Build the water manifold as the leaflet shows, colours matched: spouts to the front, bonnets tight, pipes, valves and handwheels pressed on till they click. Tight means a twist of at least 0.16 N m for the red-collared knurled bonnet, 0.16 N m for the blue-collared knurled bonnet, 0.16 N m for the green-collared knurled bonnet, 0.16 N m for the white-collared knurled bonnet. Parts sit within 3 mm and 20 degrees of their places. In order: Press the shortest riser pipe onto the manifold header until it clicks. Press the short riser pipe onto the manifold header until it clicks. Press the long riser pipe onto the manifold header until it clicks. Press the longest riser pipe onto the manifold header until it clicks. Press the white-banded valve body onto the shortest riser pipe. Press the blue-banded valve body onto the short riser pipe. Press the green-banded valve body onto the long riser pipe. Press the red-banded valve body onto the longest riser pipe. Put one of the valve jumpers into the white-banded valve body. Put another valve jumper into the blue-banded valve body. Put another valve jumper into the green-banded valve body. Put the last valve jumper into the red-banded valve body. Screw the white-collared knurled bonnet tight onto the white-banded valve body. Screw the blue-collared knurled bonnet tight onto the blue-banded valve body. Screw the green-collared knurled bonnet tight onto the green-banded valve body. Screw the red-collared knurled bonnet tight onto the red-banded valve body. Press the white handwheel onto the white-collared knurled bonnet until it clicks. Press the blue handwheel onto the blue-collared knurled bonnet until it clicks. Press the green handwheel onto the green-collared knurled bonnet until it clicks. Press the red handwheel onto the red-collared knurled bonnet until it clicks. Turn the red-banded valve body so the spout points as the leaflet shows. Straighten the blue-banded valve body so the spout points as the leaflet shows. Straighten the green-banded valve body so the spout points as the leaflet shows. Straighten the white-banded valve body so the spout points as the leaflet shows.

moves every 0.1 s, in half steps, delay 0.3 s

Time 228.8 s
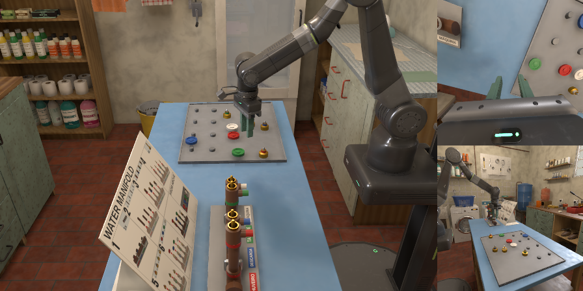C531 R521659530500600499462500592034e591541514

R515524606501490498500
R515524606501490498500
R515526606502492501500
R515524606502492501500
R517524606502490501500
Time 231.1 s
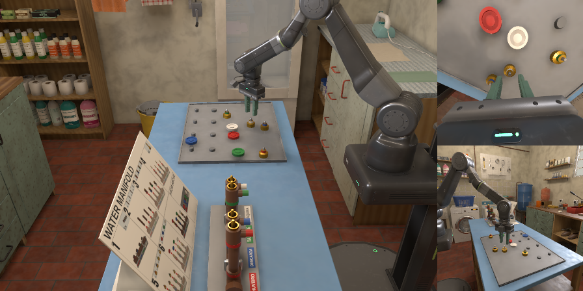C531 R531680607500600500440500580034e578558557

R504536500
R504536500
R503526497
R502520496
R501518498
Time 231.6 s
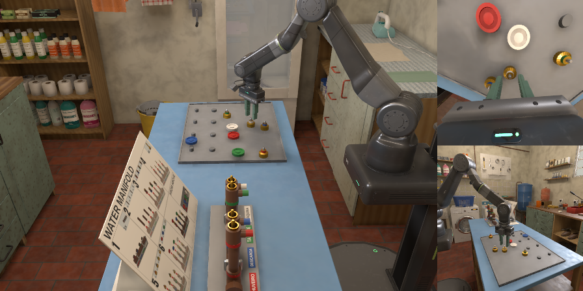C531 R531685607500600500440500580034e576560558

hold
R503502499
hold
R503498497500500500466
hold
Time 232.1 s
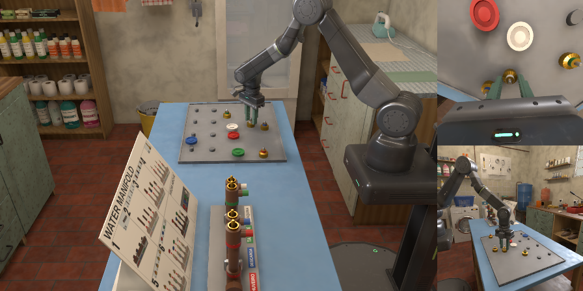C531 R531689607500600500440500580034e574563560

R501498498
hold
hold
hold
hold
hold
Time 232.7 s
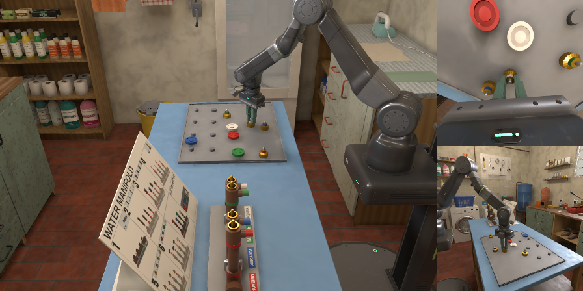C531 R531689607500600500440500580017e574563560

R501486498
R502472496500498500500
R501456487500488500500
R498448473500478500500
R493452448500470500500
R491462423500466500500
R490470409500464500500
R488472409500462500500
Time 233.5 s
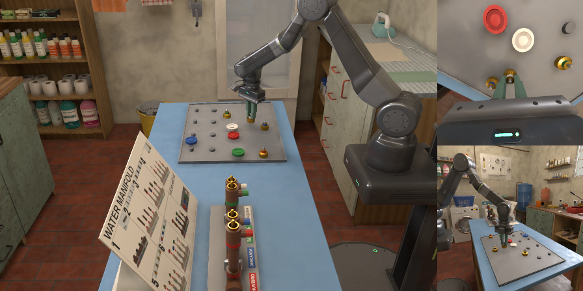C531 R531682605500600500434500575017e577559556

R487474410500462500500
R490472409500462500500
R490472409500462500500
R490472409498464499500
R488474409497464501500
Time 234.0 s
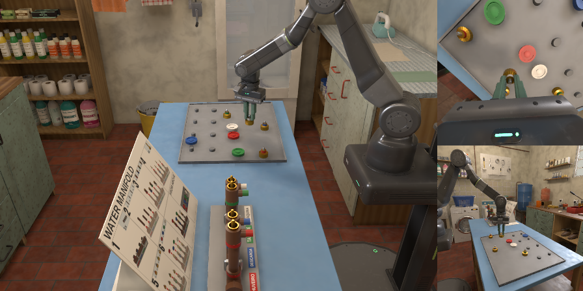C531 R527673582500600500412500548017e580550541

R488474409499462502500
R490472409500462500500
R490472409500462500500
R489474411498462499500
R487474410498464499500
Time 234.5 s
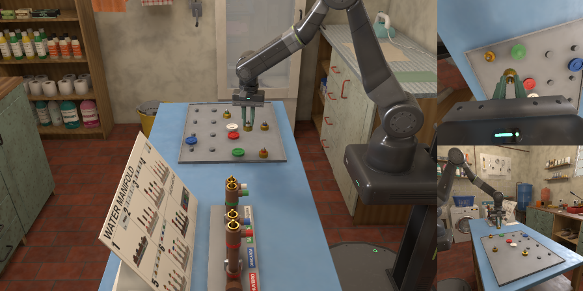C531 R524667560500600500402500519017e585545528

R487474410500464500500
R490474409499462502500
R490472409497462501500
R489472411498464499500
R489474411500464500500
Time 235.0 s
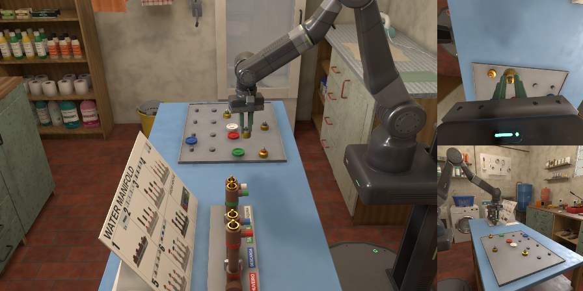C531 R520660533500600501402501480017e589542516

R489474411500462500500
R489472411500462500500
R489474411498464499500
R489474411497464501500
R489474411497462501500
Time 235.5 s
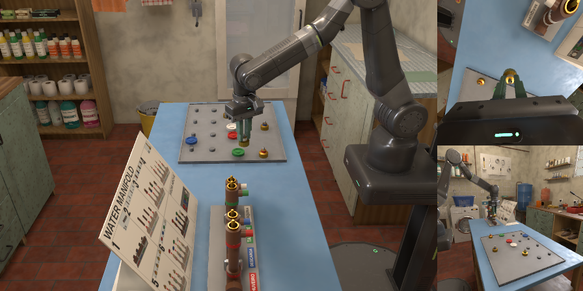C531 R516653509500600501415501447017e592540507

R489472411500462500500
R489476411500462500500
R489490411500462500500
R489506416498466499500
R493512439498474499500
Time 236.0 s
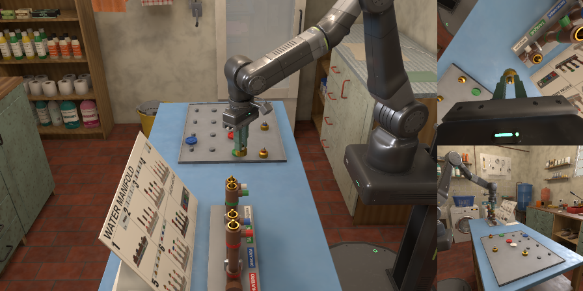C531 R513646485500600501439501421017e592542498

R498514467497484501500
R500506489
hold
R501498503500500500500
hold
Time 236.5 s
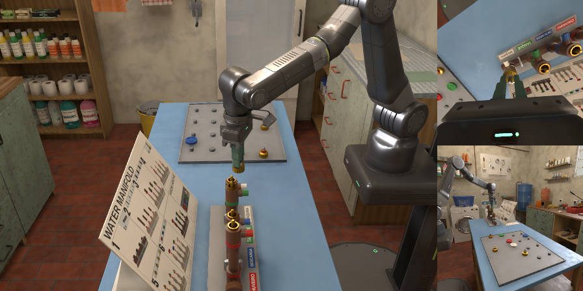C531 R510647467501600501462501408017e589545489

hold
hold
R503498503
R502498505
R502498505
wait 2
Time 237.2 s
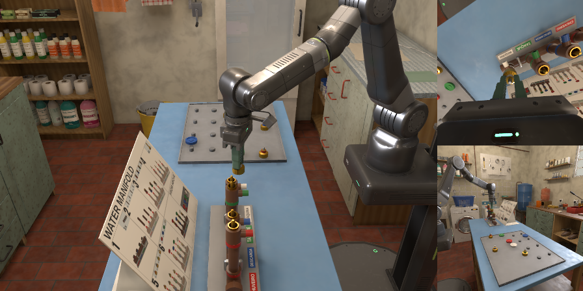C531 R510648466500600500463500407017e589546489

R484510508
R468522515
R475526513
R493522506
R502520501
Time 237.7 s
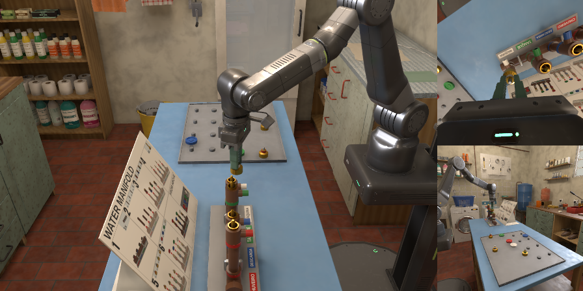C531 R508649467500600500463500407017e587546489

R504522502
R502524501
R502520501
R504512502
R504512502500500500500
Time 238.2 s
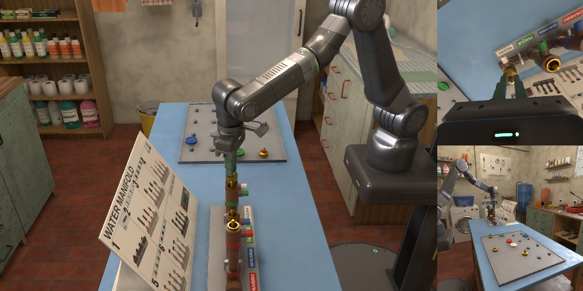C531 R505656468500600500463500407017e583550488

hold
hold
R503514503500546500500
R503514503500592500500
R504512502501610498500
R504512502501610498500
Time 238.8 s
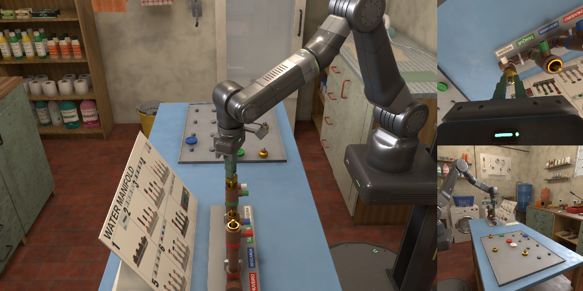C531 R505657468500600500463500407017e582550488

R504512502500612500500
R504512502498612499500
R504512502498612499500
R504512502501612498500
R504512502501612498500
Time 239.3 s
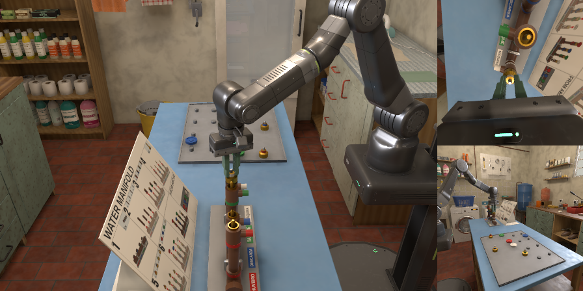C531 R505657468499600500403499475016e582550488

R504512502500612500500
R504512502498612499500
R502512501498612499500
R502512501501612498500
R502512501501612498500
